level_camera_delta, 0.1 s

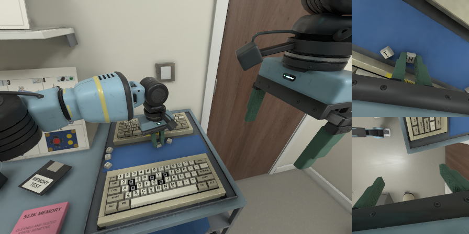R 175 169 189, 0 100 -1, -22 0 97, 110. L -66 378 376, 0 100 0, -89 0 -46, 17. Camera 400, 0 57 82, 100 0 0

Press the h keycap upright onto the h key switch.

R500500500 L500499500500500500493
